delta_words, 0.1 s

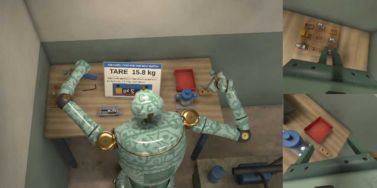R 455 1645 1051, -29 70 66, 57 -42 70, 110. L -440 1762 1081, -56 83 -5, -9 0 100, 16. Base. Camera 1841, 2 87 50, 100 -2 0

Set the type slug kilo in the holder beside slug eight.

R right 0 L right 28 up 22 near 21 tipaway 0 close 8 B500500500
